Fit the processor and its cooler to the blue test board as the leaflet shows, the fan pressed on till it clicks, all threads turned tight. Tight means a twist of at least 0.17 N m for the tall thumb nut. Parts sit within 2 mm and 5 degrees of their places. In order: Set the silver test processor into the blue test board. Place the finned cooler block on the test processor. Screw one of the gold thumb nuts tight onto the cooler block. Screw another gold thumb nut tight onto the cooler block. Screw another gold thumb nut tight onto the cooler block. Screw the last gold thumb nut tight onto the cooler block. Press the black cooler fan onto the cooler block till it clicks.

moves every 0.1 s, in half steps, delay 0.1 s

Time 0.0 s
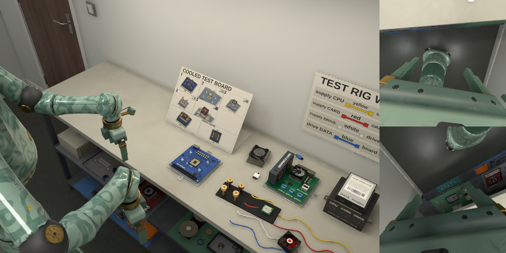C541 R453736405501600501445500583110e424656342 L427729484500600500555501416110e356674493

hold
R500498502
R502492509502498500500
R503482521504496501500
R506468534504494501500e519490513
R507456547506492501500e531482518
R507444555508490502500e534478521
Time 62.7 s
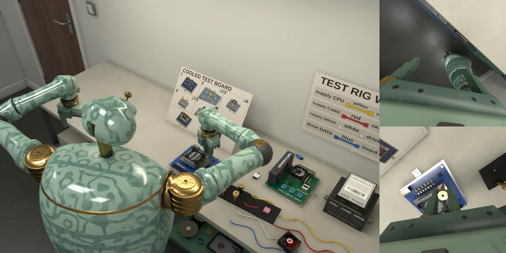C541 R515769517500600500532500405022e556706458 L375736527500600500596500473110e315698490

R500498500500616500500e497470505
R500498500500616498500
R500498500500616498500
R500498502500616498500
R500498502500616498500
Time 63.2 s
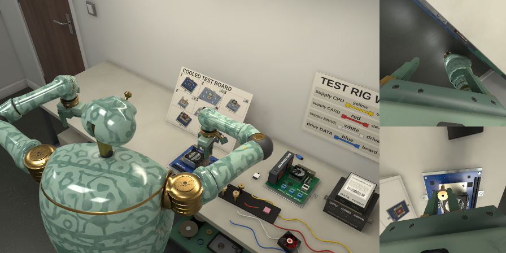C541 R515769517500600500431500428022e555699458 L375736527500600500596500473110e315698490

R500498502502618499500
R501498502502618499500
R501498502500616498500
R501498502500616498500
R501498502502616499500e490468506
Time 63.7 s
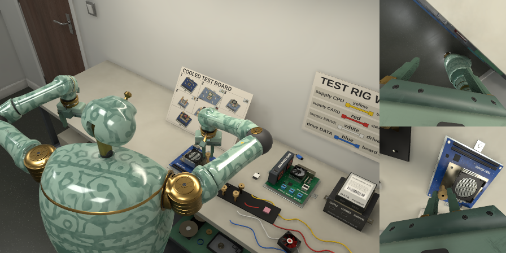C541 R515769517500600500404500529022e554693459 L375736527500600500596500473110e315698490

R503498503500616498500
R503498503500608498500
R503498503500570498500
hold
hold
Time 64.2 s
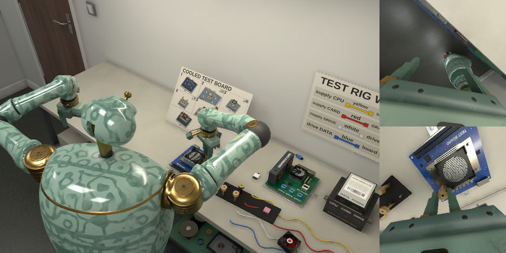C541 R515769517500600500448500585022e552688461 L375736527500600500596500473110e315698490

hold
R503498503500504498510
hold
hold
hold
R499494498502476500500
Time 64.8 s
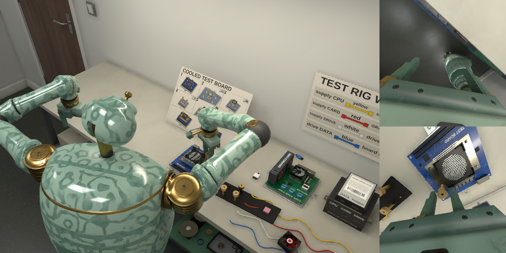C541 R515769517500600500450500586032e552688461 L375736527500600500596500473110e315698490

R499486498500436500500
R500482498500408500500
R500478500500394500500
R500478498500388500500
R501480494498388500500
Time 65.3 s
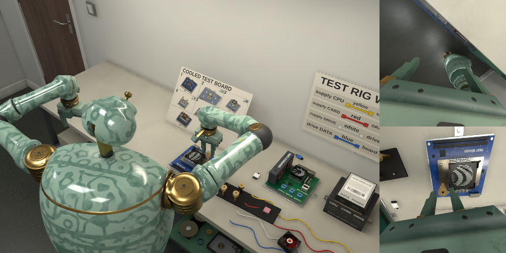C541 R515764517500600501405500531032e554691459 L375736527500600500596500473110e315698490

R506482485498388500504
R509484471500388500500
R518488451500388500500
R526494428500386500500e540514438
R531498415500386500500
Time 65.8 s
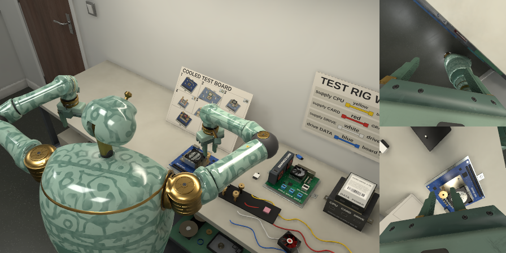C541 R518761509500600501426501432036e562696449 L375737527500600500596500473110e315698490

R533500409498388500500
R535502408498388500500
R535500408498388500500
R532502413498396500500
R524506428498412500500
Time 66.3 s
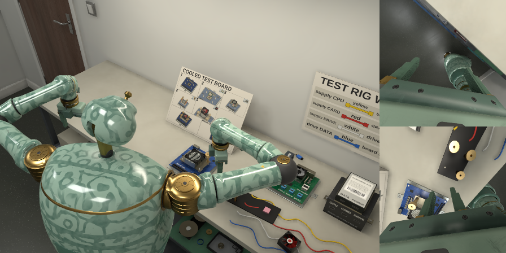C541 R527761485500600501523501403036e571701424 L375736527500600500596500473110e315698490

R516518450498440500500
R508536475498472501500
R502536492500492502500
R500518498500498500500
hold
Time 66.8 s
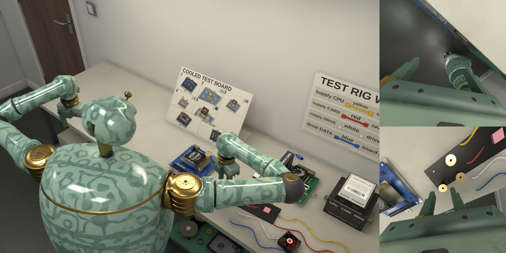C541 R530767476500600501557501418036e572704416 L375736527500600500596500473110e315698490

hold
hold
R500516500
R500534498
R500540498
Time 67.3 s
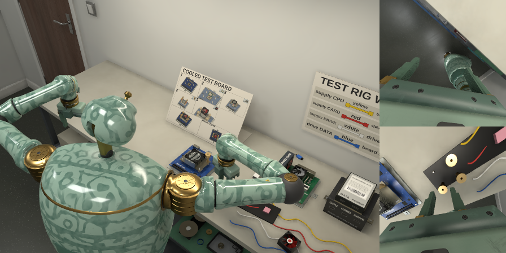C541 R530771476500600500557500418036e572706417 L375736527500600500596500473110e315698490

R499534498
R498520500
hold
hold
R500498498500500500493
hold
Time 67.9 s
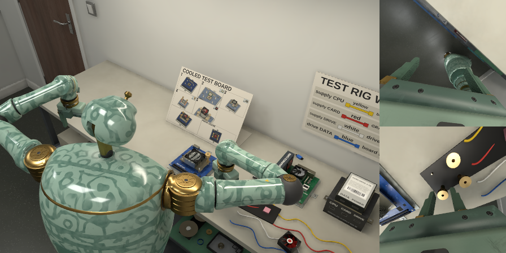C541 R530776476500600501557501418036e571707417 L375736527500600500596500473110e315698490

hold
R500500500500500500493
hold
R498500500500500500493
hold
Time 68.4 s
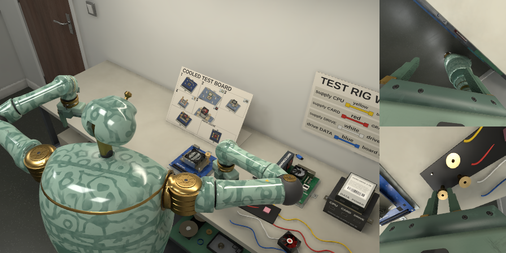C541 R530776476500600501557500418023e571707418 L375736527500600500596500473110e315698490

hold
R500500498
hold
hold
hold
R500480500
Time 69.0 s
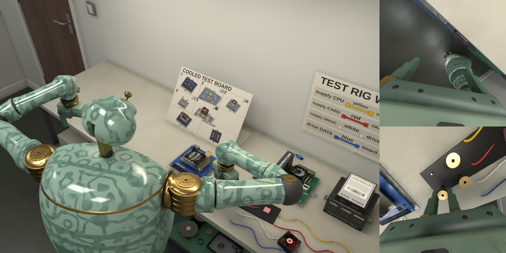C541 R530776476500600501557501418022e571707417 L375736527500600500596500473110e315698490

R500456500
R500430500
R495416503500496500500
R484422517500480500500e499470522
R469438532500458500500e494474548
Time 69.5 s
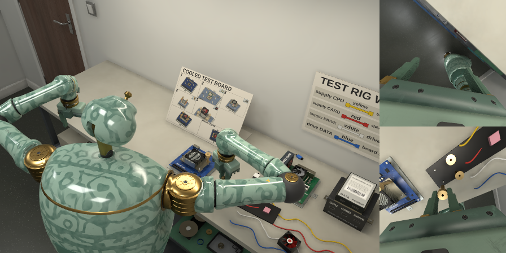C541 R529758477500600501562501422022e572702418 L375736527500600500596500473110e315698490

R450464552498432500500e486484581
R436488567500410500500e474496603
R428498575500400500500
R425500576501398502500
R426498574501400502500
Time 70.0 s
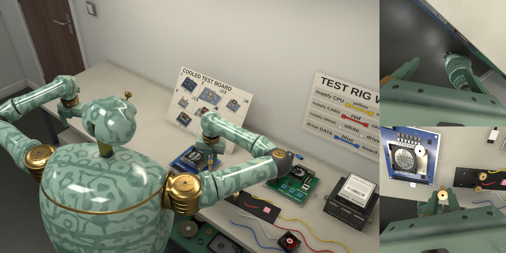C541 R512754495500600500600500492022e564701444 L375736527500600500596500473110e315698490

R426500574502400500500
R425500576502398500500
R428502575502398500500
R433502570504404501500
R439506563503414503500
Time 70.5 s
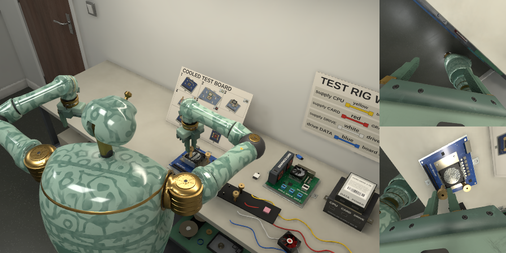C541 R493754515500600500565500576022e547708468 L375737527500600500596500473110e315698490

R456526545502440500500
R475544525502466500500
R491550510502486500500
R500546502
R502526499
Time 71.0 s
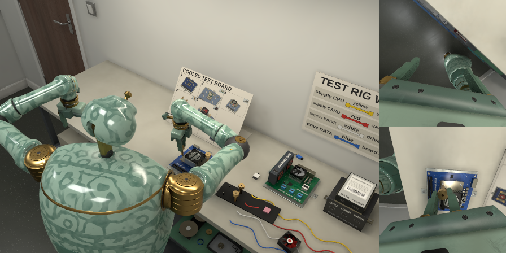C541 R486764522500600500539500592022e539718472 L375736527500600500596500473110e315698490

R500508498500500500500
hold
hold
R500502498
R502506499
R502508499
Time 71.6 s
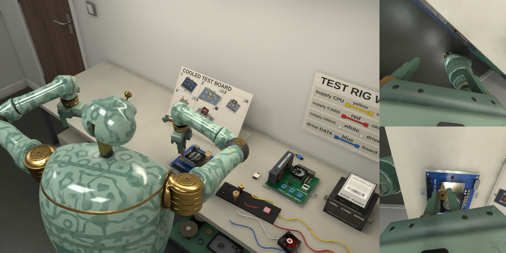C541 R486766522500600500539500592022e539719472 L375736527500600500596500473110e315698490

R500508500
R500510500
R500512498
R500508498
hold
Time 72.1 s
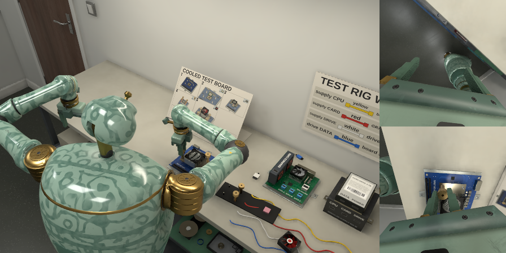C541 R486768522500600501539500592022e539721472 L375736527500600500596500473110e315698490

hold
R500502500500546500500
R500502500500594500500
R500502500500612500500
R502502500500612500500
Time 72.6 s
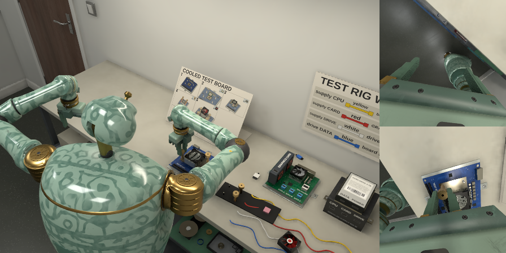C541 R486768522500600500581500558022e539717472 L375736527500600500596500473110e315698490

R502502500500612500500
R502502500500614500500
R502502500500614500500
R502502500500612500500
R502502500500612500500
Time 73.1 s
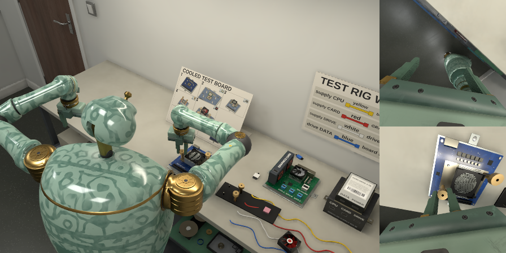C541 R486768522499600501591501458022e540710473 L375736527500600500596500473110e315698490

R502502500500614500500
R502502500498614500500
R502502500498612500500
R502502500500614500500
R502502500500614500500
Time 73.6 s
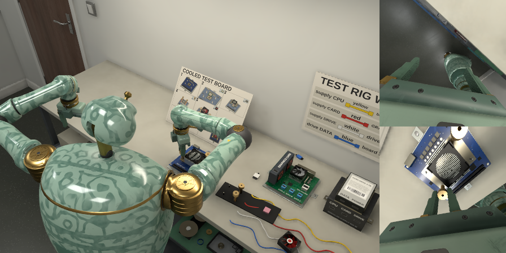C541 R486768521499600501508501400022e540702473 L375736527500600500596500473110e315698490

R502502500498612500500
R502500500500612500500
R502500500500612500500
R502500500498612500500e489462503
R502500500500614500500
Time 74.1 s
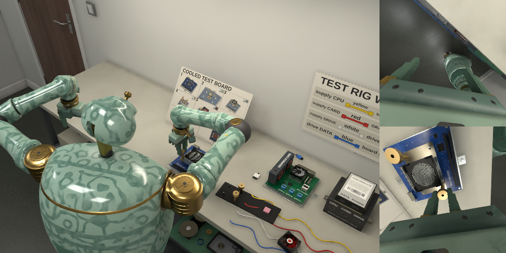C541 R486768521499600501417500444022e538694474 L375736527500600500596500473110e315698490

R502500500500614500500
R502500500500614500500
R502500500500612500500
R502500500500612500500
R502500500500612500500
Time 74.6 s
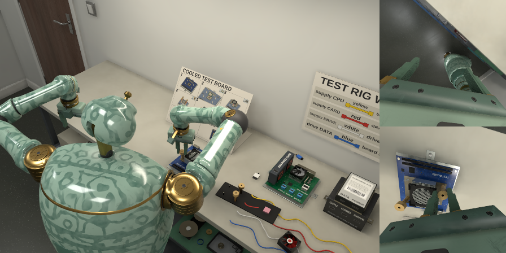C541 R486768521500600501411499545022e535686475 L375736527500600500596500473110e315698490

R502500500500612500500
R502500500500606500500
R502500500500566500500
R502500500500524500500
hold
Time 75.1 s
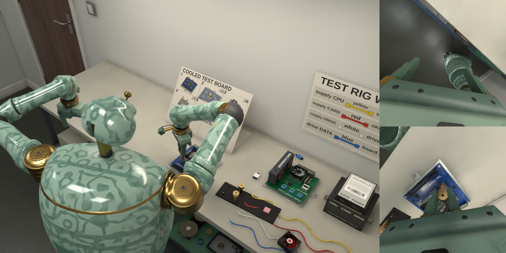C541 R486768521500600501462499593022e531680475 L375736527500600500596500473110e315698490

hold
R502500500500500500510
hold
R500500500500492500500
R498498500500452500500e506510500
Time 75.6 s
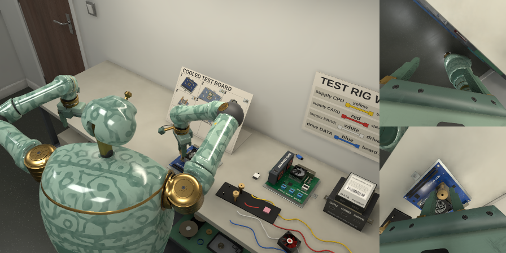C541 R487769522500600501461499592032e531680475 L375736527500600500596500473110e315698490

R498498500500410500500
R500500498500392500500
R502500499500388500500
R500500498500388500500
R498500500500388500500
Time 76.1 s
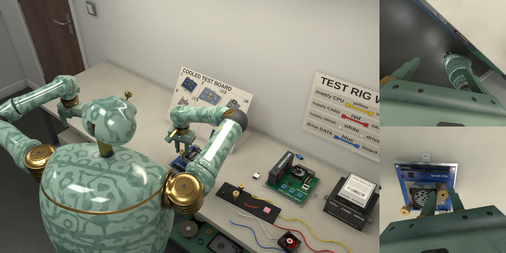C541 R486768522500600501402500520032e536688475 L375736527500600500596500473110e315698490

R498500500500388500500
R500500500500388500500
R500500498500388500500
R500500498500388500500e507522498
R500500498500388500500
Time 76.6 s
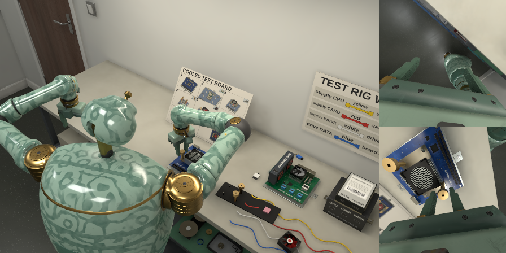C541 R486769522499600500434500425032e539697474 L375736527500600500596500473110e315698490

R500498500500388498500
R500498500502388500500
R500500500500388500500
R500500498500390500500
R500500498500388500500
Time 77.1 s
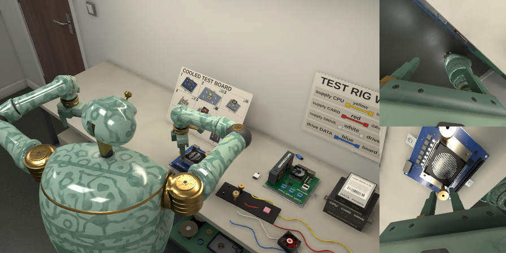C541 R486768522500600500533500406032e540704473 L375736527500600500596500473110e315698490

R500500498502388500500
R500500500502388500500
R500500500500388500500
R499500498500388500500
R499500498500388500500
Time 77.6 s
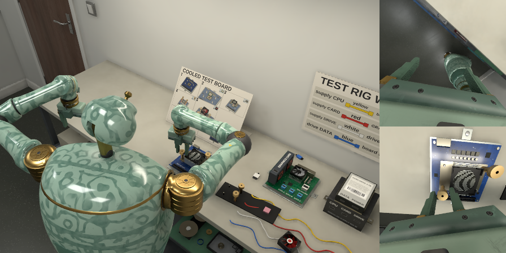C541 R486769522499600500599501483032e540712473 L375736527500600500596500473110e315698490

R500500500500388500500
R500500500502388500500
R500500498502390500500
R500498498500390500500
R498498500500396500486
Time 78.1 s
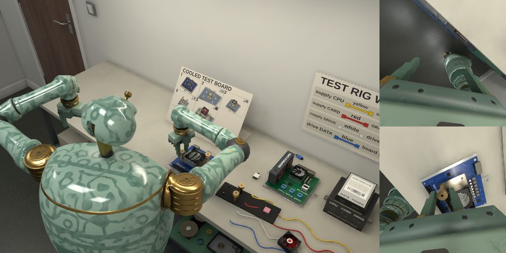C541 R486768522500600501564500577032e539719472 L375736527500600500596500473110e315698490

R498500500500434500500
hold
R502500500500498500493
R502500500500508500500
R502500500500546498500
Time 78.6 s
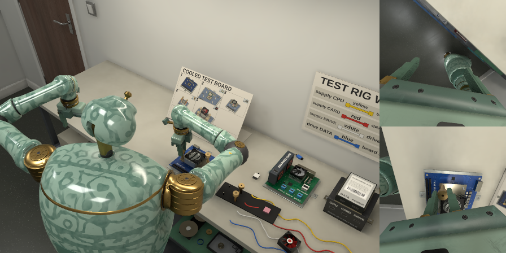C541 R486768522499600500540500591022e539721472 L375736527500600500596500473110e315698490

R502500500500590498504
R502500500500610500500
R502500500500614500500
R502500499500614498500
R502500499500614498500
